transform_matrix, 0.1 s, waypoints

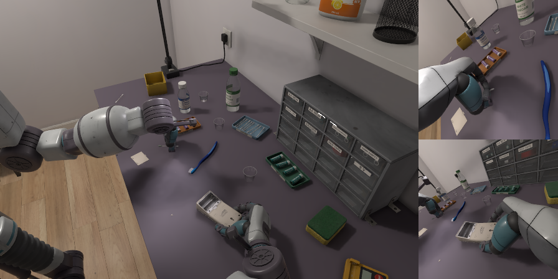R 586 -72 17, -39 68 -62, 87 50 0, 37, tips 22 19 153, 22 96 155, 9 56 78. L 498 286 10, 0 -1 -100, -16 -99 1, 0, tips 24 -49 133, 28 -64 135, 9 -54 84. Camera 412 -498 703, 21 73 -65, 95 -31 -3
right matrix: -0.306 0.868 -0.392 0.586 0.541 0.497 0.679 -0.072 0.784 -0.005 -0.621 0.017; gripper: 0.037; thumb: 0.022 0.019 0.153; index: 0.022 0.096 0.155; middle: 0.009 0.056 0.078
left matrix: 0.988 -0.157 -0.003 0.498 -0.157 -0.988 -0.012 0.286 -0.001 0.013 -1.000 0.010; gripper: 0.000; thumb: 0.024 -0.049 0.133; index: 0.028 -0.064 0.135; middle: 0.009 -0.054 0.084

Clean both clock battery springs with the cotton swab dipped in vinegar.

right matrix: -0.301 0.872 -0.387 0.586 0.543 0.490 0.682 -0.072 0.784 -0.005 -0.621 0.017; gripper: 0.021; thumb: 0.024 0.053 0.145; index: 0.027 0.062 0.146
left matrix: 0.986 -0.168 0.006 0.499 -0.168 -0.986 -0.015 0.286 0.009 0.013 -1.000 -0.003; thumb: 0.024 -0.051 0.132; index: 0.029 -0.060 0.132
